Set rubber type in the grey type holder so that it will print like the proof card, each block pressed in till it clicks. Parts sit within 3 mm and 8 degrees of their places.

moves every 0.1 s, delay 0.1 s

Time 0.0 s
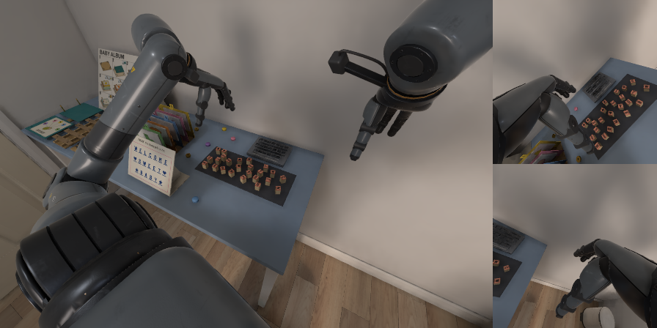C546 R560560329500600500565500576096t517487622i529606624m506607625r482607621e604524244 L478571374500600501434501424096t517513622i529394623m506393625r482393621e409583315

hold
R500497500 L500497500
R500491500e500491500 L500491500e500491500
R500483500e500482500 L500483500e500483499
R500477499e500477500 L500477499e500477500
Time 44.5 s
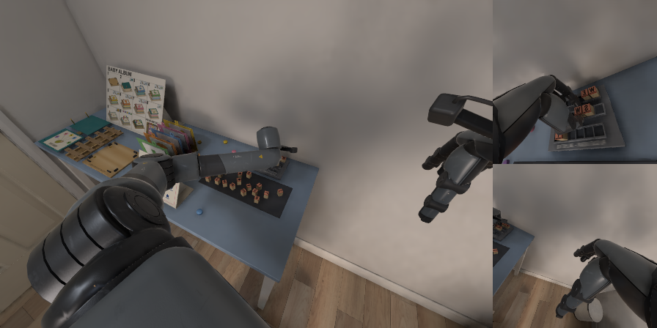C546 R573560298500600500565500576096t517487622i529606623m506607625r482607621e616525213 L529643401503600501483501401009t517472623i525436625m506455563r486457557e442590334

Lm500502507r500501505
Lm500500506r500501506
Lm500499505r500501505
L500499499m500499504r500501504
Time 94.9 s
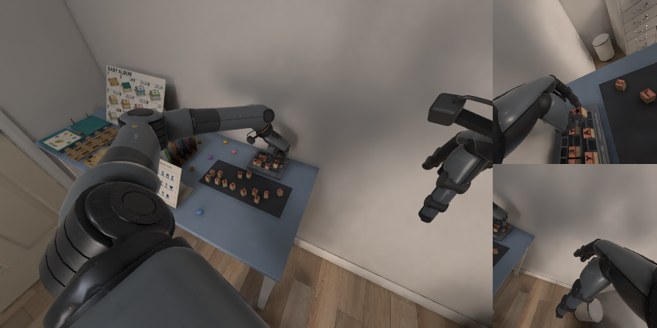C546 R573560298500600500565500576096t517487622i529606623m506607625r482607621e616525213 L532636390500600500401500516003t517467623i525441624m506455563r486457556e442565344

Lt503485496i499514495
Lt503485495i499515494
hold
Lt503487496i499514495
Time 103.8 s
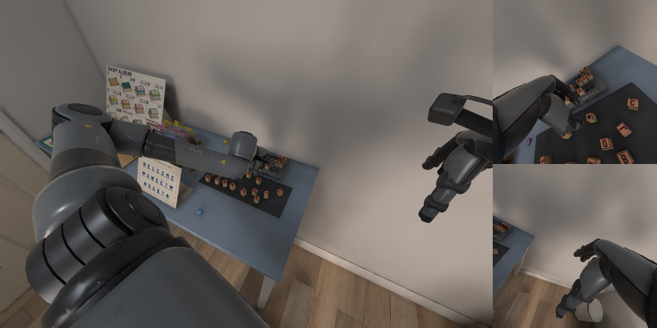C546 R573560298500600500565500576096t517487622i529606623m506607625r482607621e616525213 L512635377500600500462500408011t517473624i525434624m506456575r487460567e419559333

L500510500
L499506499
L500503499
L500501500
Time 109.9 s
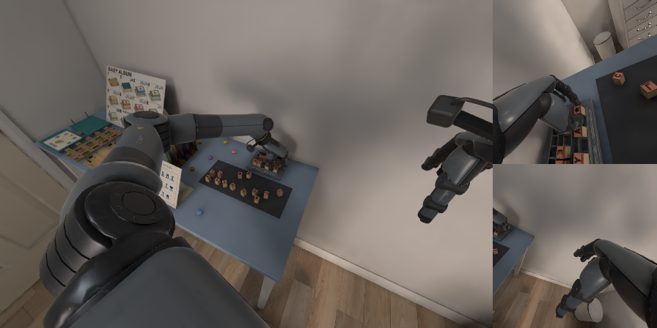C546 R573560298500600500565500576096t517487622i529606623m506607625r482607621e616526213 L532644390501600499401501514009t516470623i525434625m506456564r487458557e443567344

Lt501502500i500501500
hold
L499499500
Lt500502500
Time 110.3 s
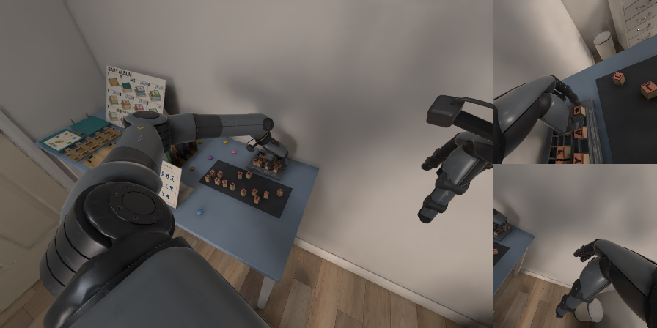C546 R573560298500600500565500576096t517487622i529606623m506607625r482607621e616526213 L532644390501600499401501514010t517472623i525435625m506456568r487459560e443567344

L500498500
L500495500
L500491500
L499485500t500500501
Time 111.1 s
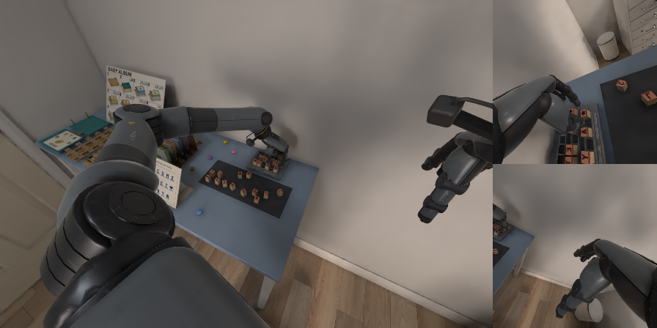C546 R573560298500600500565500576096t517487622i529606623m506607625r482607621e616526213 L529636389501600500400501502011t517473624i525434625m506456572r487460564e435558342

L476500492500471500500m500500502r500500502
Re500499500 L476501491500470500500e472487485
Re500499500 L477501490499470500500e472499483
Re500500500 L477500490499469500500e473508482
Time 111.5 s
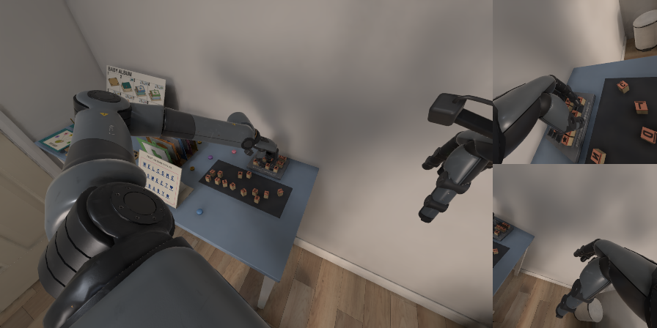C546 R573560298500600500565500576096t517487622i529606623m506607625r482607621e616525213 L519636386501600500408501460011t517473624i525434625m506456575r487460566e423553336

L474501491500466500500e476510482
L470500491501461500500
L468500490500458500500
L467499490500457501500
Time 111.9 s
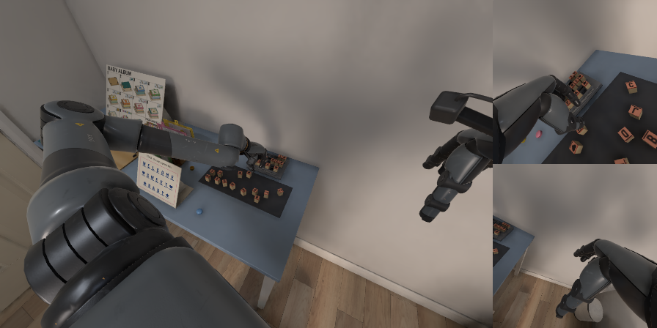C546 R573559298500600500565500576096t517487622i529606623m506607625r482607621e616525213 L508635381501600500442501419011t517473624i525434625m506456575r487460567e414553329

L466500490500457501500
L466500491500457501500
L466501491500457501500
L466501490499456502500
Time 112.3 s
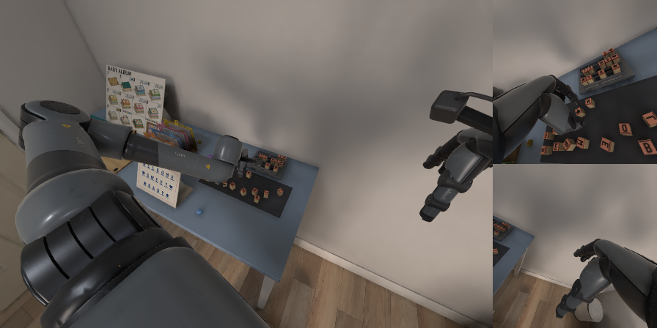C546 R573559298500600500565500576096t517487622i529606623m506607625r482607621e616525213 L493635377502600501501501400011t517473624i525434625m506456575r487460567e412553327

L468502490499460502500
L474504492499468502500
L481506494499478502500e503507502
L486507496e499501499
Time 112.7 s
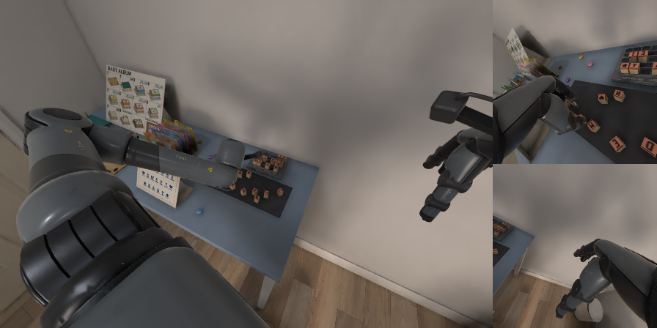C546 R573559298500600500565500576096t517487622i529606623m506607625r482607621e616525213 L481636373501600500551500414011t517473624i525434625m506456575r487460567e412557327

L492506498500497501500e499500499
L496505499
hold
hold
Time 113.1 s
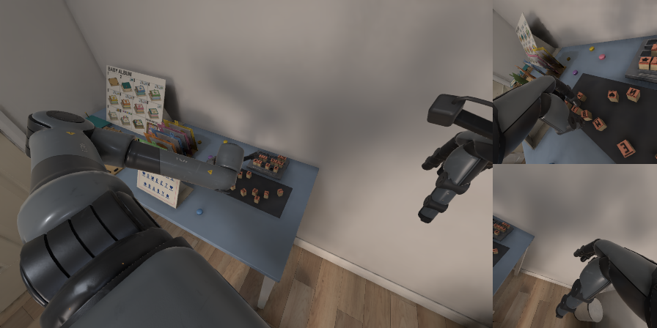C546 R573560298500600500565500576096t517487622i529606623m506607625r482607621e616525213 L478639372500600500556500417011t517473624i525434625m506456575r487460567e412557326

hold
hold
L500506500
L500513500500501500500
L500515500
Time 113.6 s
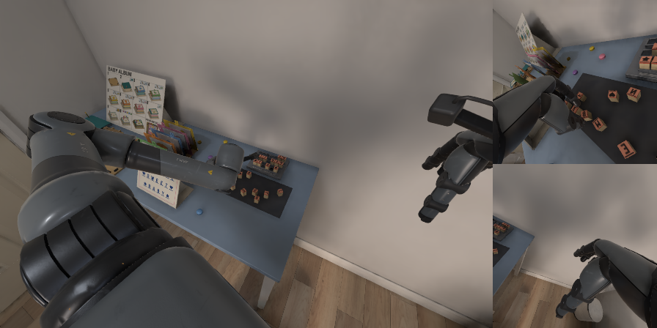C546 R573560298500600500565500576096t517487622i529606623m506607625r482607621e616525213 L478641372500600500556500417011t517473624i525434625m506456575r487460567e412560327

L500512500t500496499i500502500
L500508500t500494499i500504500
L500504500t500494500
Li500504500
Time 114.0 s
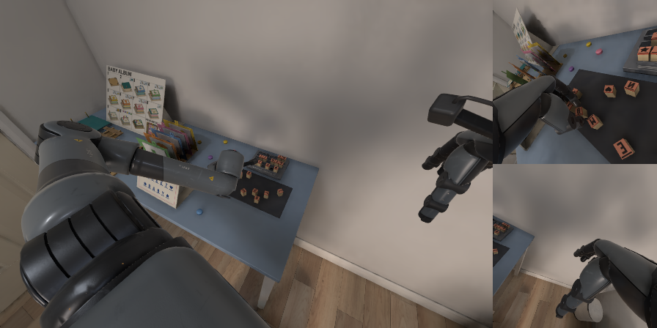C546 R573560298500600500565500576096t517487622i529606623m506607625r482607621e616525213 L478646373500600500555500417006t517469623i525437625m506456575r487460567e412563326

L500500500t500496499i499506499
Lt502484494i499516494m500500497r500500498
L500498500t503476490i498523489r500500497
L500491500t503481493i499519492m500500497
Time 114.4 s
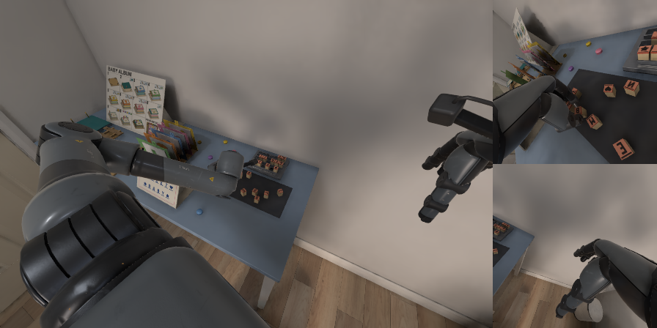C546 R573560298500600500565500576096t517487622i529606623m506607625r482607621e616525213 L478646373500600500555500417001t516466623i525440624m506456573r487460566e412563326

L500483500m500500497r500500497
L500477500t505483494i499517493m500500497r500500497
L502475500500501500500t505485495i499516494m500500497r500500497
L513480505500506500500t505486495i499515494m500500497r500500497
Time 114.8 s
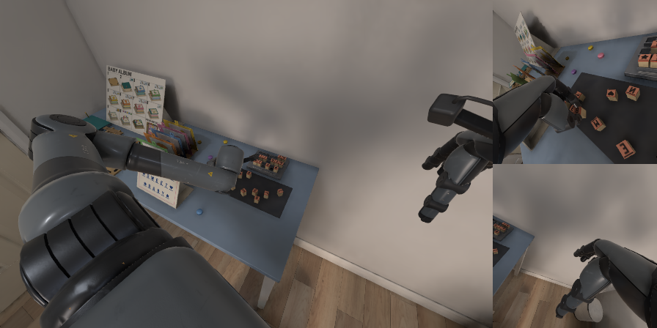C546 R573560298500600500565500576096t517487622i529606623m506607625r482607621e616525213 L478638373500600500555500417000t515465623i525440624m506456569r487460562e411555326

L527488511500512500500t505487496i499514495m500500497
L540495516499518500500m500500497r500499497
L548499519500522500500t504488496i499513495m500500497
L552500520500523499500e524525514
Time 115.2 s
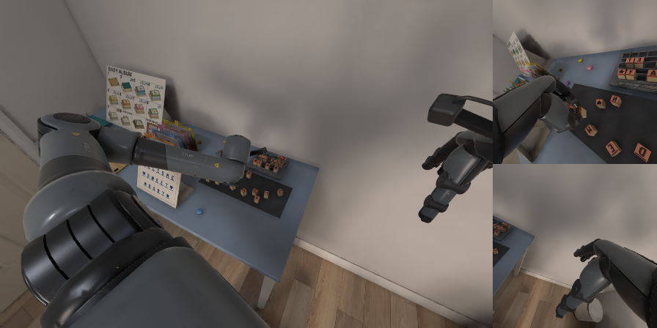C546 R573560298500600500565500576096t517487622i529606623m506607625r482607621e616525213 L492633378500600500537500407001t516466623i525440625m506456566r487459558e417564330

L552500520500524499500t504489497i499512496m500499498r500499499e526520514
L552500520501524499500e527519513
L551500519501523499500r500499499e529516513
L544501517500520499500
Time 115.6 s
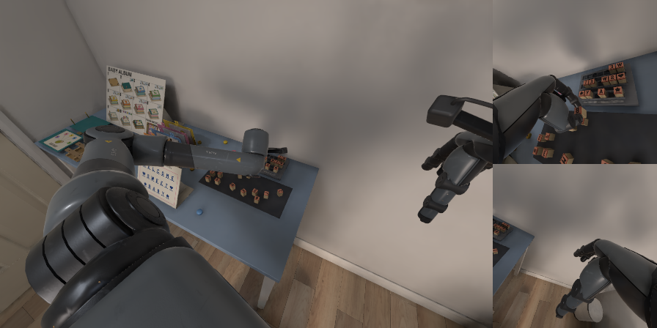C546 R573560298500600500565500576096t517487622i529606623m506607625r482607621e616525213 L514634386500600500502500400002t517466623i525440625m506455563r487458557e429573336

L534503513500516499500t503490497i499511496
L521506508501509499500i499510496
L511506504t502491497
L504505501
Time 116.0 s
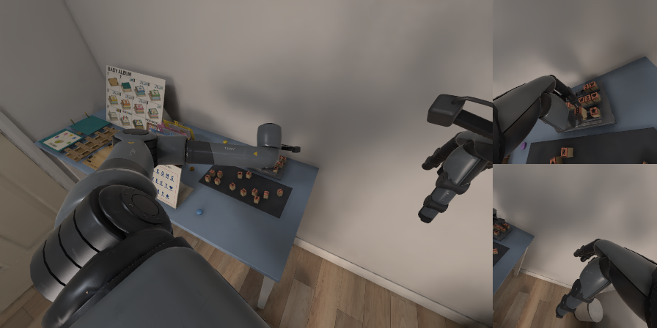C546 R573560298500600500565500576096t517487622i529606623m506607625r482607621e616525212 L527635391500600500483500401002t517466623i525440625m506455563r486457556e437576338

Lt502489497
L500501500t503487496i499512495
Lt504485496i499514495
hold
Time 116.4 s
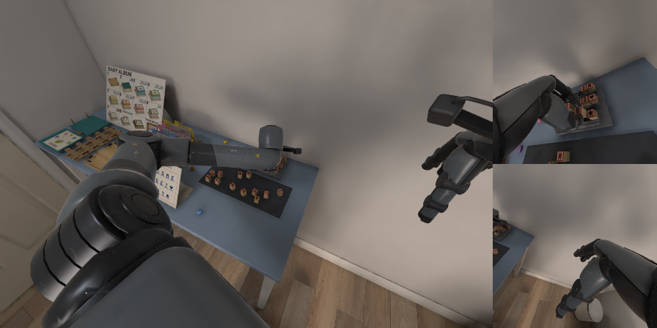C546 R573560298500600500565500576096t517487622i529606623m506607625r482607621e616526213 L528636391500600500483500401002t516466623i525440624m506455563r486457556e437577338

Lt504485495i499515494
Lt503486495i499515494
Lt503488496i499513495
L499500500t503489497i499512496
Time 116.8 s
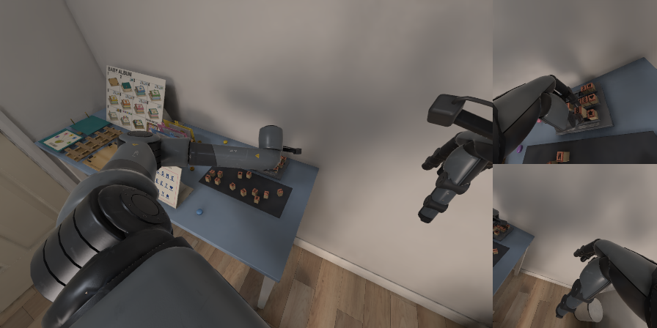C546 R573560298500600500565500576096t517487622i529606623m506607625r482607621e616526213 L528636391500600500483500401002t516466623i525440624m506455563r486457556e437577338

L497501499501499499500
L496503499503497498500i499511496
L497507499t503490497
L499511499i499510496
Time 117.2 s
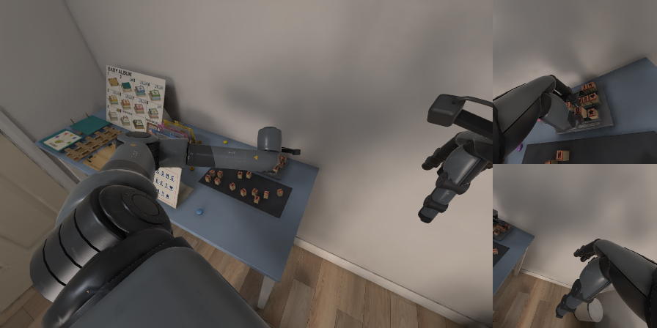C546 R573560298500600500565500576096t517487622i529606623m506607625r482607621e616526213 L527637391502600503486503401002t517466623i525440625m506455563r486457556e436578338

L500511500t503491497
L500510500i499509497
L500508500t503489497i499511497
L500507500t503487496i499512495
